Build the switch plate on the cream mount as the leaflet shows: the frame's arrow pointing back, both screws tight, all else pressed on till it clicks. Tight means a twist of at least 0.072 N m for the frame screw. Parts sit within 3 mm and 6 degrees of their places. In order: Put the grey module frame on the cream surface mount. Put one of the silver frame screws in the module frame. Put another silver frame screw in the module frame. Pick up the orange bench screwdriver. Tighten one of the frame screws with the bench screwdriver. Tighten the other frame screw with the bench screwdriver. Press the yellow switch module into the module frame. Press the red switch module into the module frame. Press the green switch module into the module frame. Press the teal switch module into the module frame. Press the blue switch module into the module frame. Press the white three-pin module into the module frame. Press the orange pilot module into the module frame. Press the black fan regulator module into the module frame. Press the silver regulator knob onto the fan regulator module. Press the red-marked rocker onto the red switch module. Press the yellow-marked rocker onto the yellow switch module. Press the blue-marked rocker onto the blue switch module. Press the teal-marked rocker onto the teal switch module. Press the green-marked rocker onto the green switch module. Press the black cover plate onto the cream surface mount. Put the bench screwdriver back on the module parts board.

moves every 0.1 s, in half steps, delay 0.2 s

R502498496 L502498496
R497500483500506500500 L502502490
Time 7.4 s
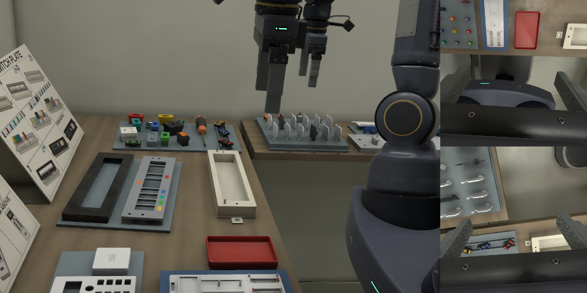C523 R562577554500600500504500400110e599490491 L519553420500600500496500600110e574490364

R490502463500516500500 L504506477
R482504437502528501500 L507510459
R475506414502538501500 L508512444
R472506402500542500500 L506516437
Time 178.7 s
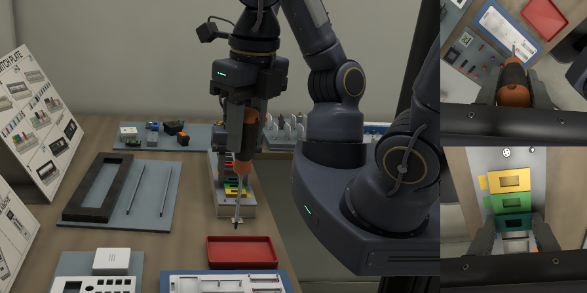C523 R513623487500600499400500490046e530498526 L511567405500600501573499569033e587490398

R503520499
R503520499
R502500501500500500500
hold
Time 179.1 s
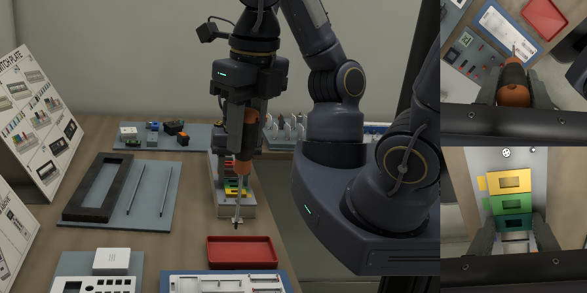C523 R513624487500600500400500490046e529499525 L511567405500600501573499569033e586490398

hold
hold
hold
hold
R503498499
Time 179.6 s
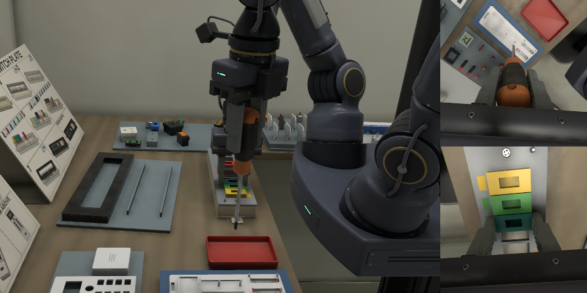C523 R513624487500600500400500490046e529499525 L511567405500600501573499569033e587490398

R503496499
hold
hold
R503498499
R502500501500500500514
R502500501500500500511
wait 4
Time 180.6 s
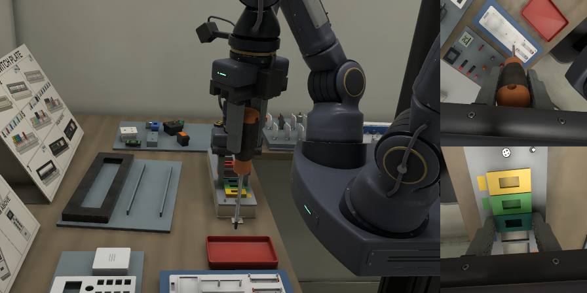C523 R513624487500600500400500490054e529499525 L511567405500600501573499569033e587490398

R500496500
R498474504
R493450515500498500500
R478450545500482500500
R458464573500464500500
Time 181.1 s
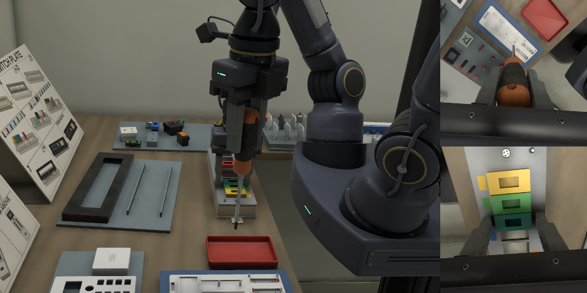C523 R513622487500600500400500490057e530498527 L511567405500600501573499569033e587490398

R447482593500454500500
R446494596500452500500
R444498595500452500500
R444498595500450500500
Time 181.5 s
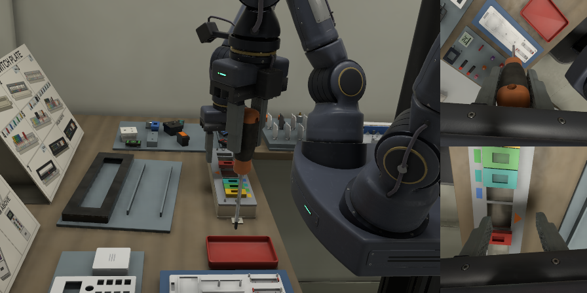C523 R505615501500600500405500469057e536496541 L511567405500600501573499569033e587490398

R444498595500450500500
R446500596502450501500e498518548
R446500596501452503500
R444500595501452503500
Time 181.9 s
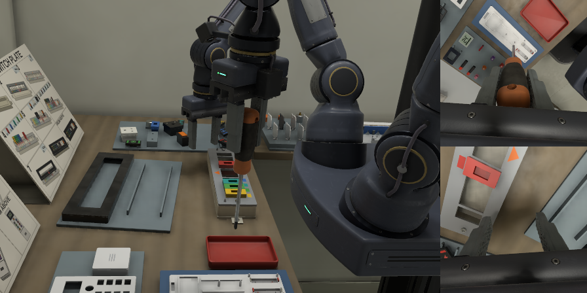C523 R493614521501600499422500438057e537499552 L511567405500600501573499569033e587490398

R445498594502452501500
R444500595502450501500
R445500592500452500500
R447498593500452500500
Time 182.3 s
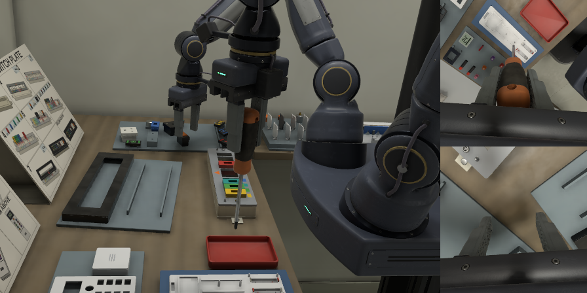C523 R481614542500600500448500414057e536504561 L511567405500600501573499569033e587490398

R446498594502450501500
R446500590501452503500
R451500585501458503500e481544537
R458502573500466500500
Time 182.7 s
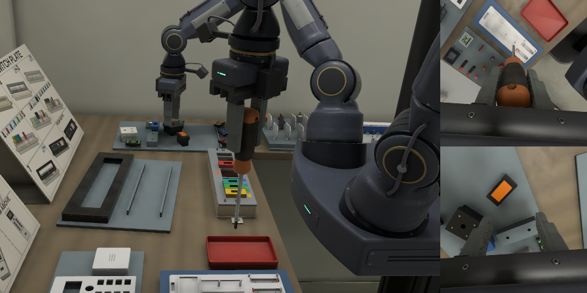C523 R469614562501600500482500402057e533511569 L511567406500600501573499569033e587490398

R469506554500480500500
R477510536
R490508517
hold
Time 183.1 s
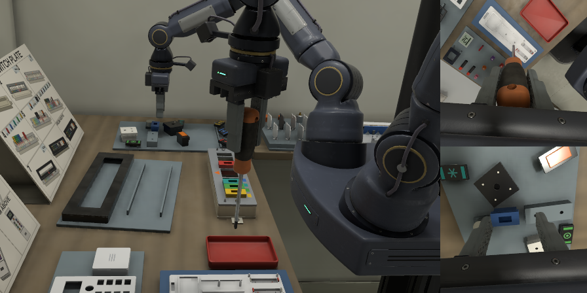C523 R460615577501600499507499400057e529519575 L511567406500600500573499569033e587490398

R503498499
hold
hold
hold
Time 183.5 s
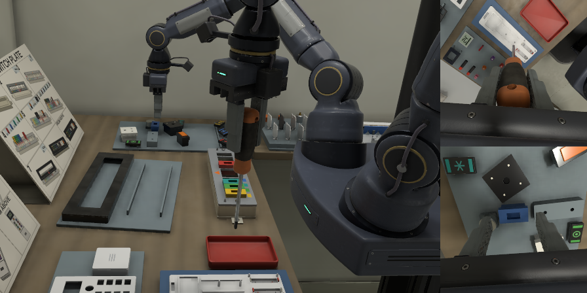C523 R458617580500600499507499400057e528521576 L511567406500600500573499569033e587490398

R501496498
R502496496
hold
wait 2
R502508501
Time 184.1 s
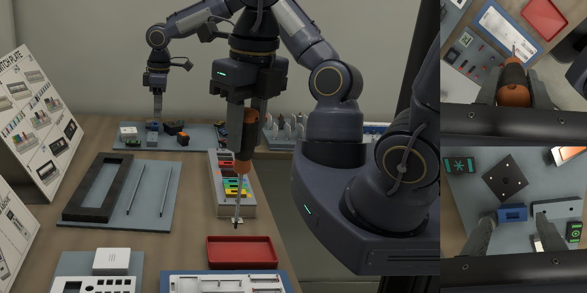C523 R458616579500600500507500400057e528521576 L511567406500600500573499569033e587490398

R502518501502502501500
R502526501
R503528499
R502528501
R503524499
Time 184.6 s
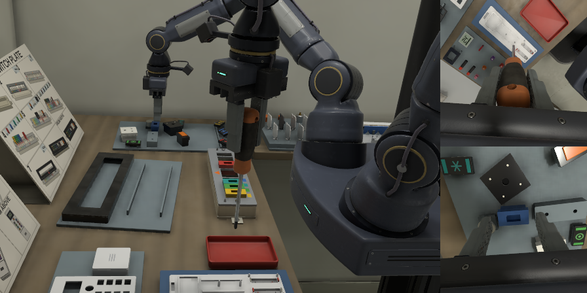C523 R458620580500600500506500400057e526522576 L511567406500600500573499569033e587490398

R503518499
R503512499
R502506501
hold
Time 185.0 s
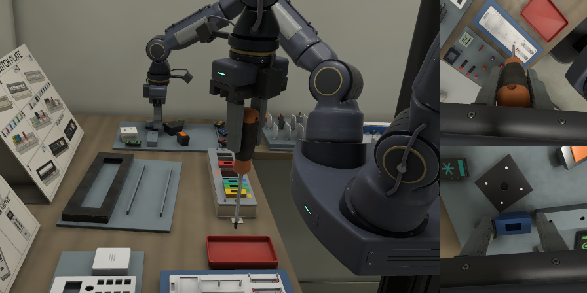C523 R458625580500600500506500400057e525525577 L511567406500600500573499569033e587490398

hold
hold
R501498498500502500460
R501498498500502500460
R503498499500500500460
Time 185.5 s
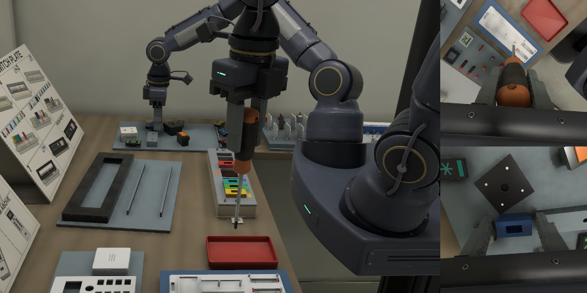C523 R458626580500600500506500400057e524525577 L511567406500600500573499569033e587490398

hold
R503498499500500500460
R501498498500500500490
R501498498500500500490
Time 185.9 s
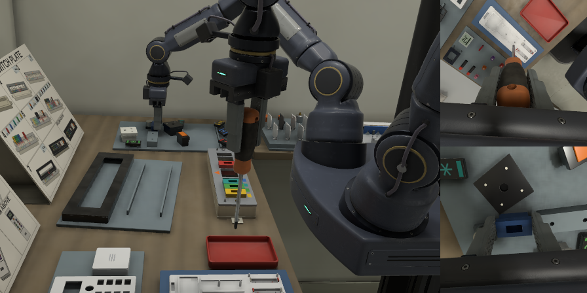C523 R458626580500600500505500400045e524525577 L511567406500600500573499569033e587490398

R503498499500500500490
R502486501
R502462501
R506438492499492502500
R514418478499480502500
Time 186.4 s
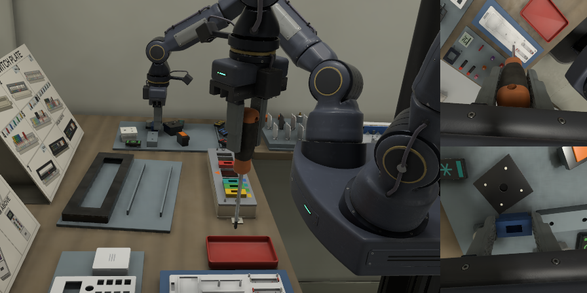C523 R458626580500600500505500400045e525525577 L511567406500600500573499569033e587490398

R530426457500468500500
R545454435501458498500e538458489
R552480418500454500500
R556492415500454500500
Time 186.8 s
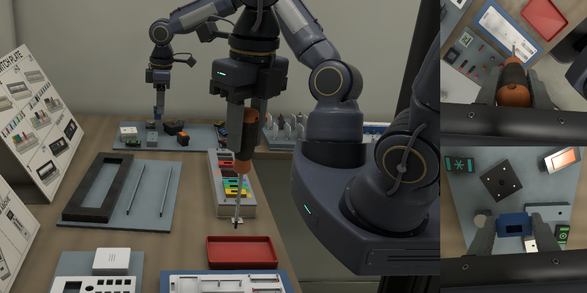C523 R461611575499600500519500402045e531516574 L511567406500600500573499569033e587490398

R557496414500454500500
R558498410500454500500
R557498412500454500500
R559500413498452499500
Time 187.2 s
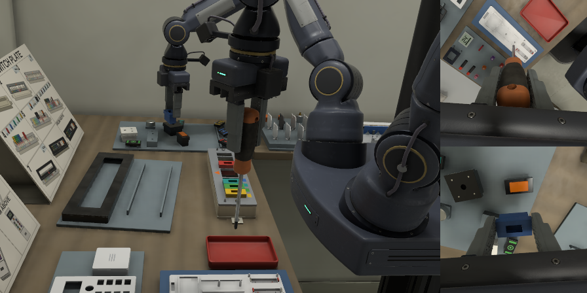C523 R473609558499600500551501414045e538508571 L511567406500600500573499569033e587490398

R559500413498452499500
R557498414500454500500
R557498414500454500500e499494488
R557498414500454500500e494498489
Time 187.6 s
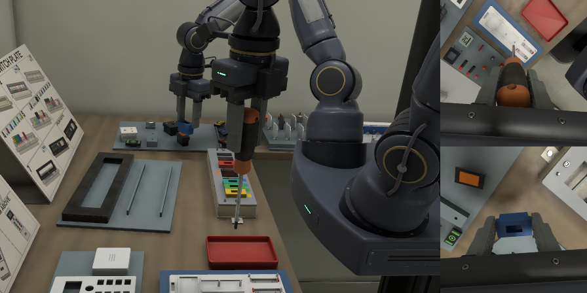C523 R485609539499600500577501437045e542504567 L511567405500600500573499569033e587490398

R558500414501454498500
R557498412500454500500
R557498414498454499500
R558500414498454499500
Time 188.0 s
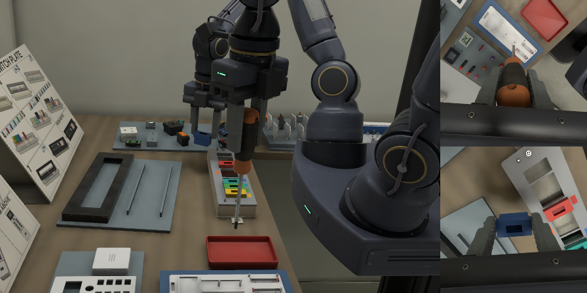C523 R497609520499600501594501467045e541502564 L511567405500600500573499569033e587490398

R556506420500458500500
R548514427500464500500
R534522449498476499500
R519530473
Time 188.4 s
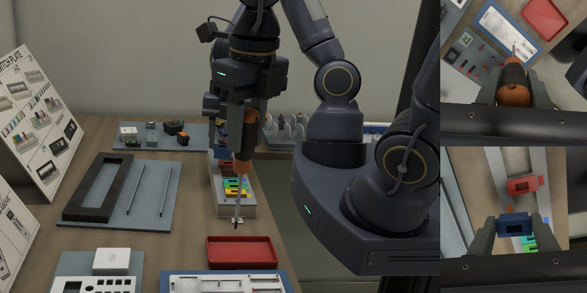C523 R508610502499600500600501499045e535503558 L511567405500600500573500569033e587490398

R509528489
R503514497500500500500
R502502501
hold
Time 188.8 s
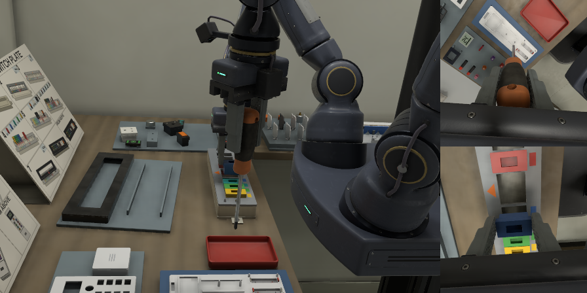C523 R513615494499600500599501510045e527506553 L511567405500600501573499569033e587490398

hold
hold
hold
R501500503
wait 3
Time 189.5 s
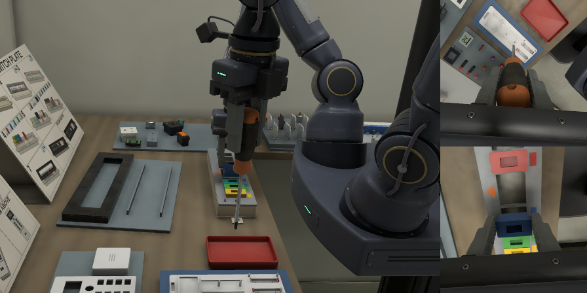C523 R513616495499600500599501510045e526506552 L511567405500600501573499569033e587490398

R502502501
R502506501
R502510501
R502510501
R502510501
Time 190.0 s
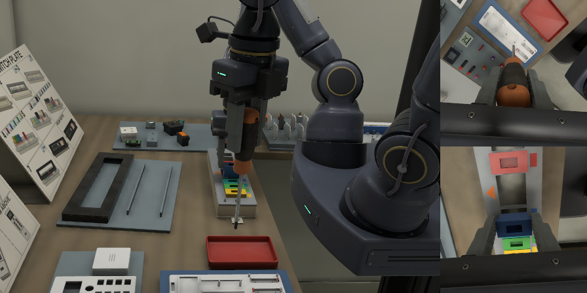C523 R513617495499600500599501510045e526506552 L511567405500600501573499569033e587490398

R502510501
R502510501
R500510500
R500510500
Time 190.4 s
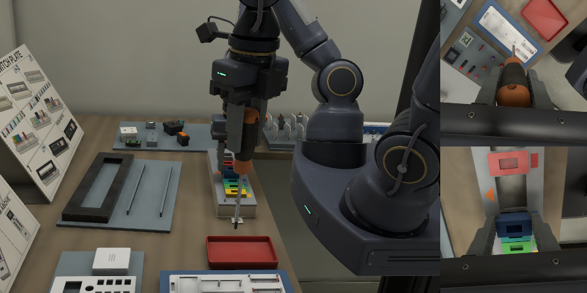C523 R513619495499600500600501510045e524507552 L511567405500600501573499569033e587490398

R502510501e488512501
R501510498
R500512500
R501514498
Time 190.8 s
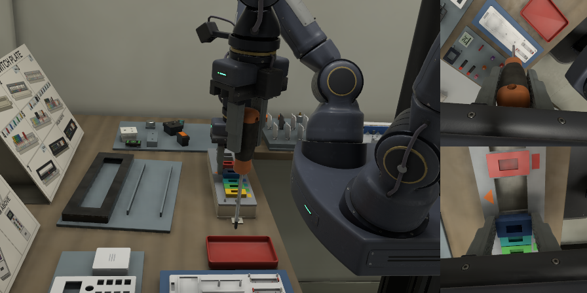C523 R513621495499600500599501510045e522509551 L511567405500600501573499569033e587490398

R501514498
R501514498
R500516500
R501518498
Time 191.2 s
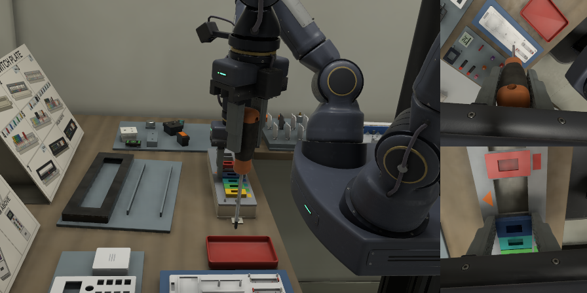C523 R513623495499600500599501510045e520510551 L511567405500600501573499569033e586490398

R501518498
R502500501
hold
hold
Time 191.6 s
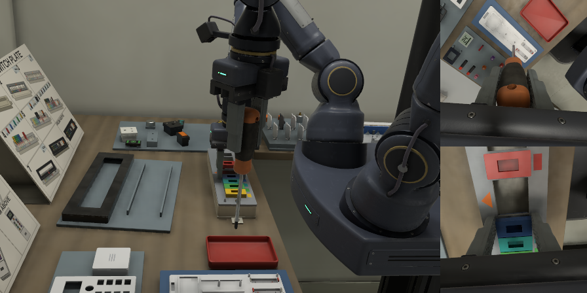C523 R513624495500600500599500510045e519511550 L511567405500600501573499569033e586490398

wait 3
R501498498
R501496498
hold
hold
R501498498
R501500498500500500514
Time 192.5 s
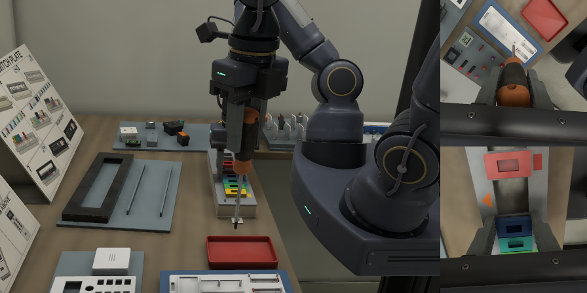C523 R513624495500600500599500510045e520511550 L511567405500600501573499569033e587490398

R501500498500500500512
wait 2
R502500501
hold
R501496503
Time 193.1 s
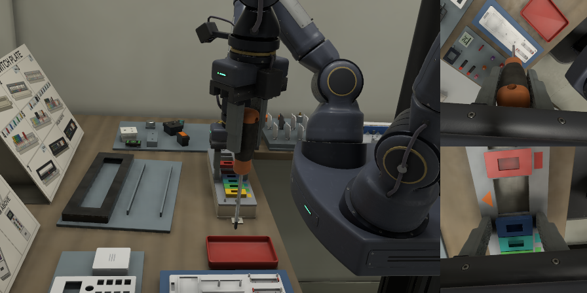C523 R513624495500600500599500510057e519511550 L511567405500600501573499569033e587490398

R498474504
R491452509
R470450533500498500500
R446464552500496500500
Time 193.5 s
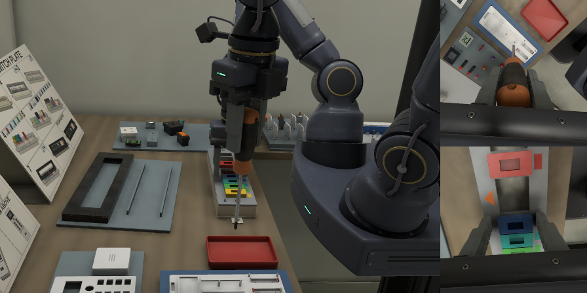C523 R512621495500600500599500510057e521510551 L511567405500600501573499569033e587490398

R432482564500496500500
R428494568500496500500
R426498572500494500500
R426498572500494500500
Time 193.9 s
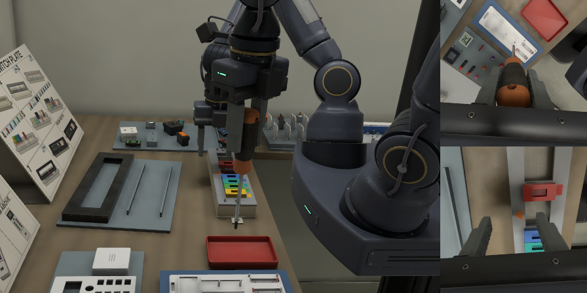C523 R500614506500600500599500513057e529507559 L511567405500600501573499569033e587490398

R425500569500494500500e495526535
R425500569502494501500e490528531
R427500570e488528526
R427498570501496503500
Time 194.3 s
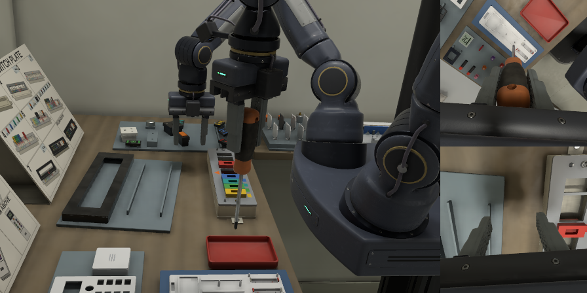C523 R484614521501600499599500517057e530511567 L511567405500600501573499569033e587490398

R428498568499494502500
R428498568500494500500
R426500567502496501500
R425500569502496501500
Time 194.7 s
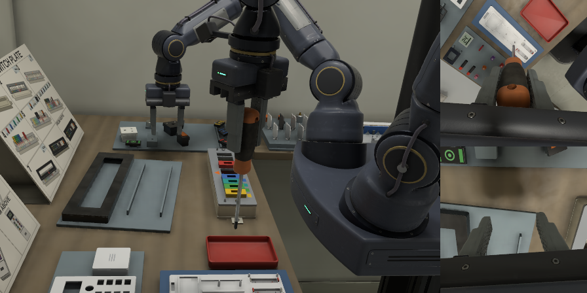C523 R468614537500600499598500521057e527518572 L511567405500600501573499569033e587490398

R428498568502494501500
R428498568
R435500561499496502500
R444502551499496502500
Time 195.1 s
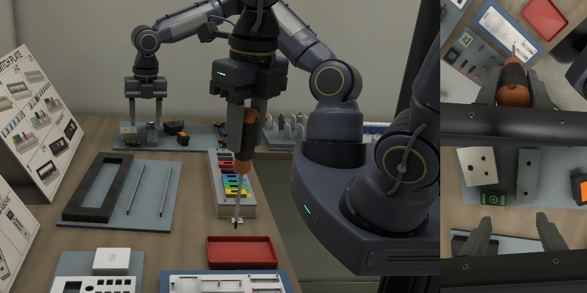C523 R451614552501600500597499525057e521526574 L511567406500600500573500569033e587490398

R459506538
R471508526
R487506514502500501500
R497502503
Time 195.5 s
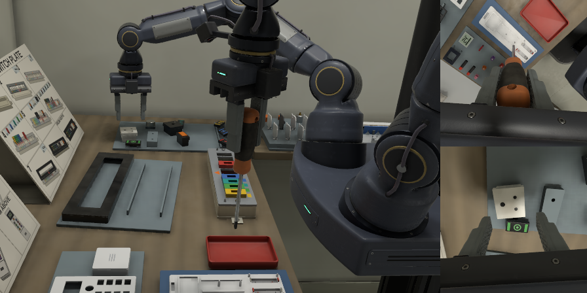C523 R440616562500600499596500527057e515534574 L511567406500600500573500569033e587490398

hold
hold
hold
hold
R503496499
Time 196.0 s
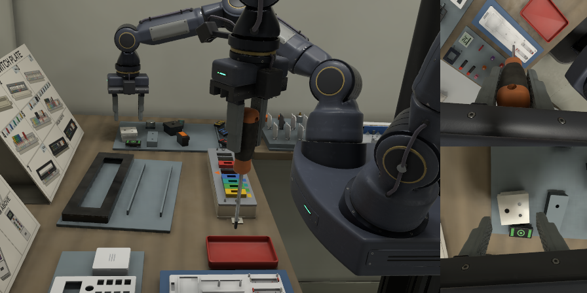C523 R439616563500600500596500527057e514536574 L511567406500600500573499569033e587490398

hold
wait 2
R503512499
R503528499e497520507
R504538502
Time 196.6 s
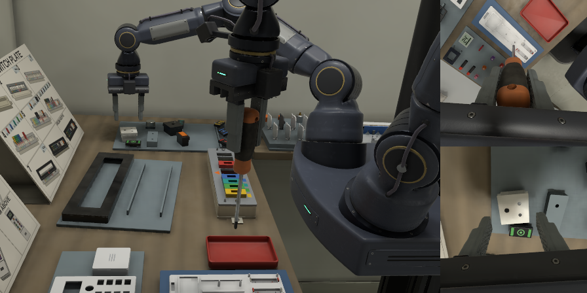C523 R439616563500600500596500526057e514536574 L511567406500600500573499569033e587490398

R504536502
R502528501
R501520498
R501510498
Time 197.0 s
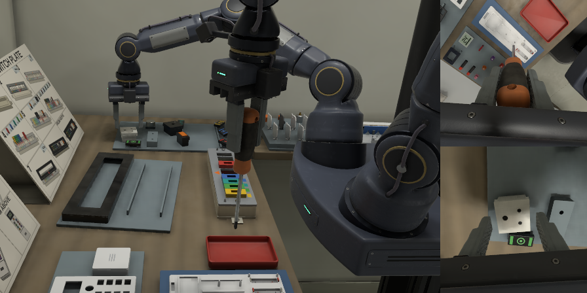C523 R439623563500600500596500527057e513540575 L511567406500600500573499569033e587490398

hold
R502498501
hold
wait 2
R503498499500500500460
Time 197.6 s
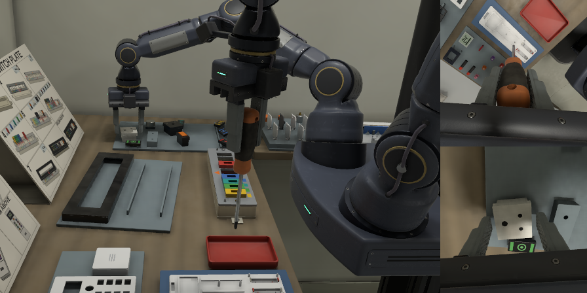C523 R439626563500600500596500527057e512541575 L511567406500600500573499569033e587490398

R503498499500500500460
R503498499500500500460
hold
R500498500499500502460
R500498500499500502490
R503498499500500500490
R503498499500500500490
